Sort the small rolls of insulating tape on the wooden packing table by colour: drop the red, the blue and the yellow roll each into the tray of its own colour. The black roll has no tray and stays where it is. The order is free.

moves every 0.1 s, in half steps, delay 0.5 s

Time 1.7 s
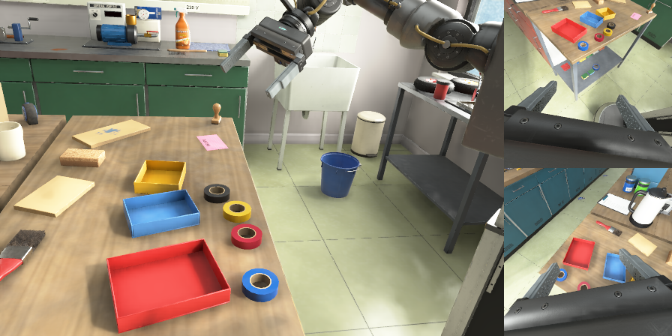C526 R501543428439562451428482567110e548493523 L603571336439564546565508575110e697541274

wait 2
R497504505499502498500
R494510513499506496500
R490518520498510494500e501514510
R488524527495514491500e504516511
R486534534494516487500e507520515
R485542539495520485500e504526518
R485550543494522483500
R487560544494524481500
R489568544493526479500e499546515
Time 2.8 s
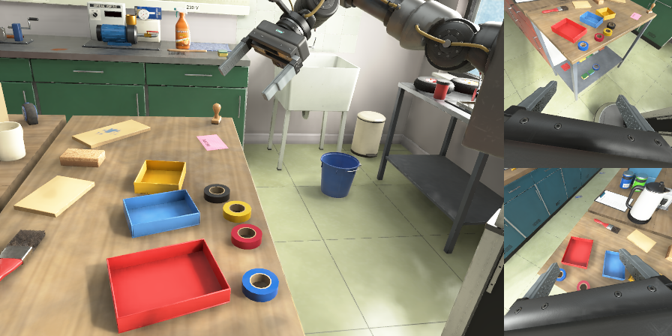C526 R500546431438563453431485571110e548495523 L603571336439564546565508575110e697541274

R493576542494526477500e495550510
R499582536494526477500e491552505
R504588530496524476500e487556500
R508592525496524474500e487556498
R512592517498522473500e480556490
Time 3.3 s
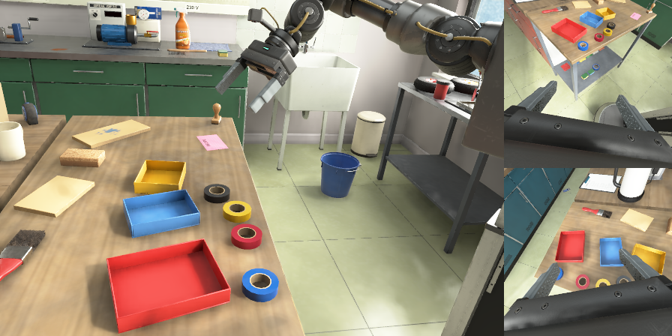C526 R496558440440570460443498582110e549502527 L603571336439564546565508575110e697542274

R517590513500522475500e476550485
R521586506503518476500e472544478
R522582503505516477500e474540473
R521574499506514481500e474538471
R519570500509514482500e473532469 Le499500498
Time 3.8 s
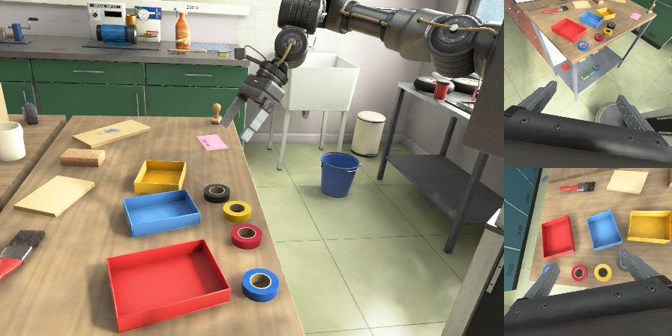C526 R497579448448580469463512592110e547515529 L603571336439564546565508575110e697541274

R519560500510512484500e472524467 Le499500498
R513550502511510488500e472516467
R512544504511508490500e474510466
R511536507512506492500e478504471
R507528508511506494500e481500475
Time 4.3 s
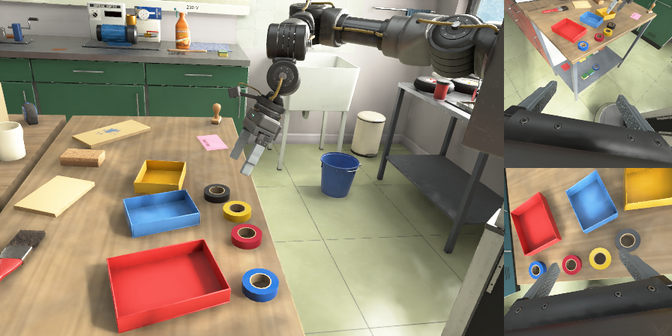C526 R501599449461589478480515597110e541526524 L603571336439564546565508575110e697541274

R505522509511506496500e481500475
R501518510510506499500e484498478
R500512506508504499500e486496484
R500508506506502498500
R499504504504500499500
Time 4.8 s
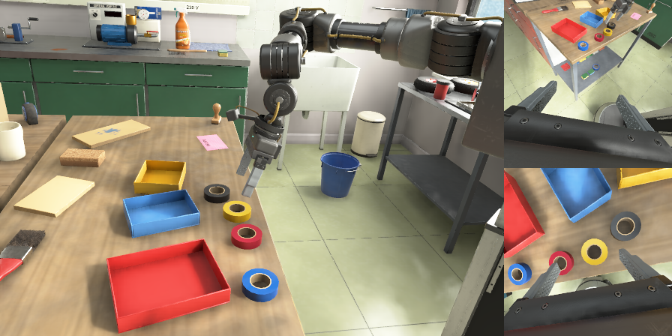C526 R504611450468594489488507599110e535530516 L603571336439564546565508575110e697541274

hold
hold
hold
R493526498500502500483
R486554496
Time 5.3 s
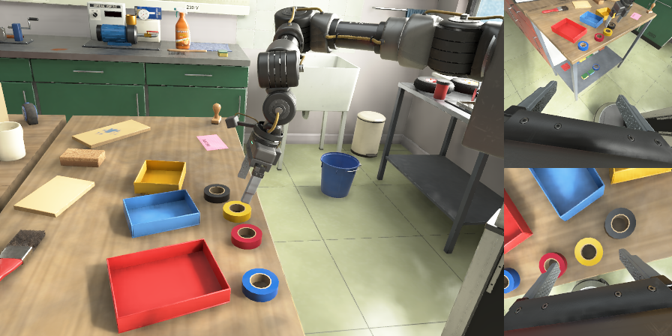C526 R504614452469595497492501600110e532529511 L603571336439564546565508575110e697541274

R484568497
R489560497
R493546498
R500534500
R502518499
hold
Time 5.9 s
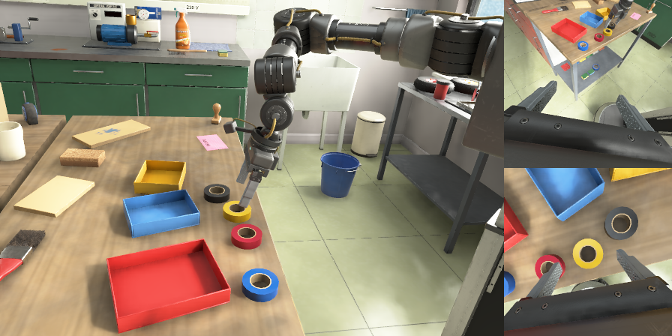C526 R503619452469595498492500600095e531531509 L603571336439564546565508575110e697541274

hold
R500500500500500500460
R500500500500500500460
R500500500500500500460
R499500498500500500460
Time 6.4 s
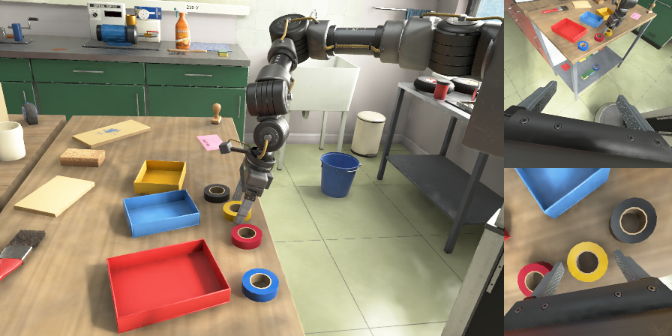C526 R502630451469595498492500600093e530534507 L603571336439564546565508575110e697541274

R499500498500500500460
R500500500500500500490
R501500502500500500490
R501500502500500500490
hold
hold
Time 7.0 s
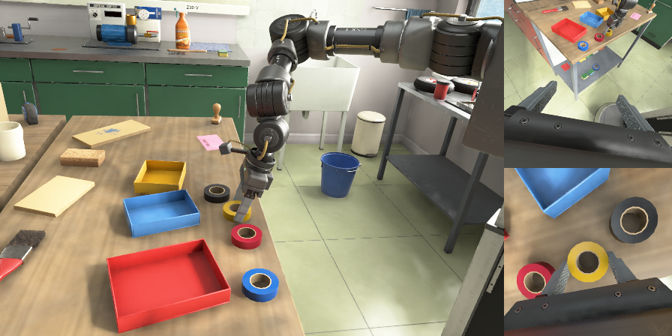C526 R502630451469595498492500600068e530535507 L603571336439564546565508575110e697541274

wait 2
R500476500
R496450501
R481428513
R463426527502502499500
R438438542501504502500
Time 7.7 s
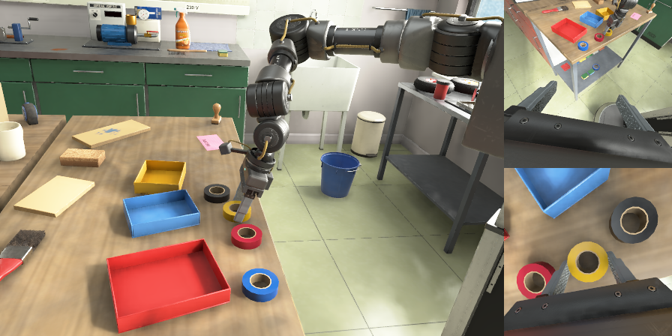C526 R502630451469595497492500600067e530535507 L603571336439564546565508575110e697541274

R420456552501506502500
R411476561501506502500
R407488562501506502500
R407496562501506504500
R407498562499508504500
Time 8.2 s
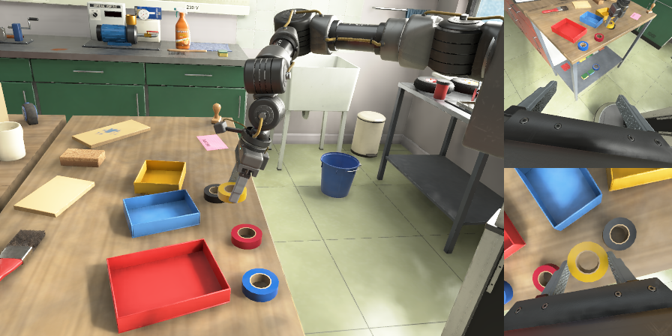C526 R497617455469595498493500600067e532531511 L603571336439564546565508575110e697541274

R407500562501508504500e489498487
R408502560501506504500e484498476
R409506557501506504500e478502465
R419512554e477508461
R436518542501504502500
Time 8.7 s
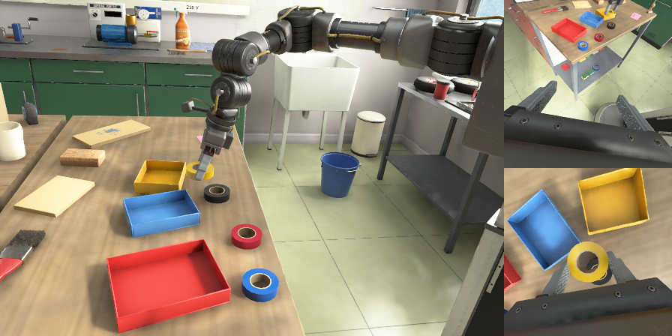C526 R474612469468595500498500600067e534529514 L603571336439564546565508575110e697541274

R455522530
R475516514
R492508507
hold
hold
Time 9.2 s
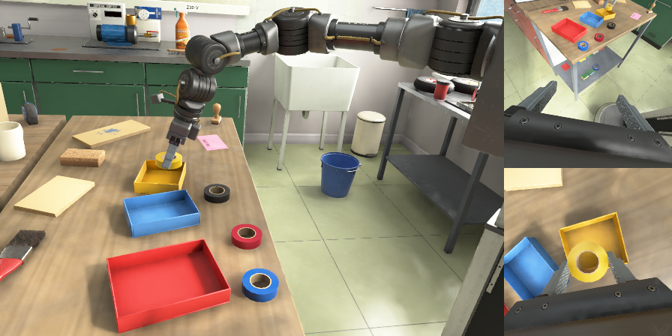C526 R453614484467594501503500600067e530529508 L602571336439564546565508575110e697541274

hold
R501522497
R501542496
R501552497501500502500
R499544498499500503500
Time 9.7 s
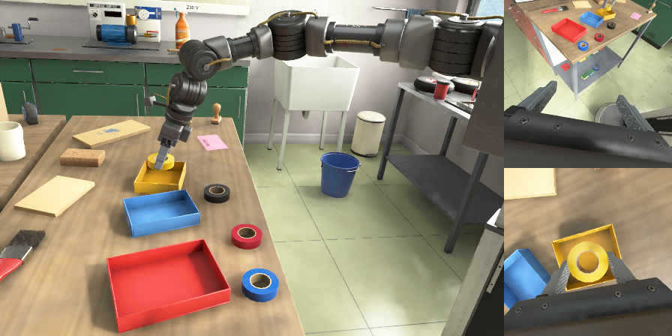C526 R449617487466594502504500600067e527531503 L603571336439564546565508575110e697541274

R500534500
R500524500
R503514501
R502508499500500500512
hold
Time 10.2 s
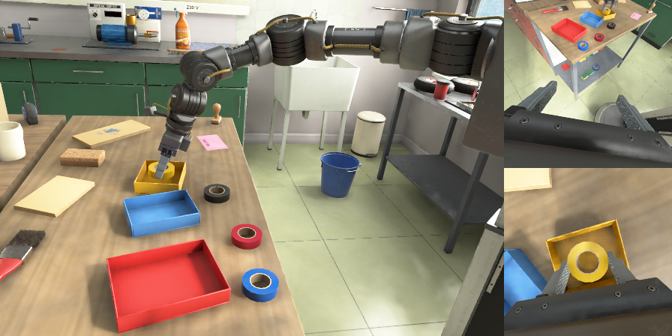C526 R449624486466594502504500600067e527534501 L602571336439564546565508575110e697541274

hold
hold
hold
hold
R500476500
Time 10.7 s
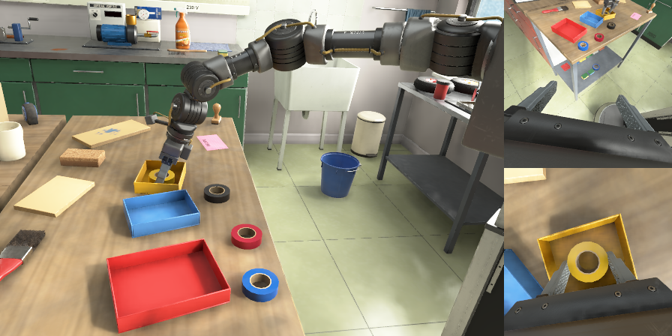C526 R449629486465594501504500600074e527537500 L603571336439564546565508575110e697541274

R501450497
R513426487
R530420471500498500513
R551432451500494500500
R567452436501490497500
R579476426501488497500
R581490419501486497500
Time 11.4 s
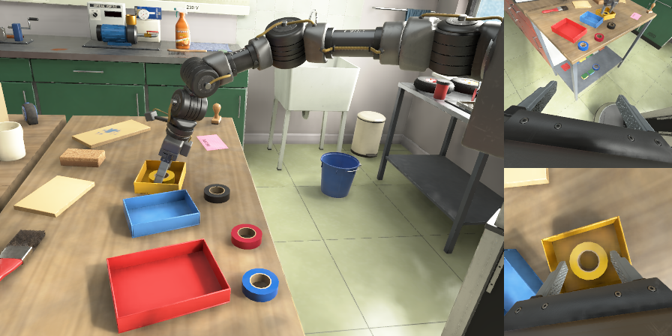C526 R449625486465594501504500600079e527535502 L602571336439564546565508575110e697541274

R583498420499484498500
R583500420499484496500
R583502420499484496500e492496488
R582502418501484496500e485494480
R583502420501484497500
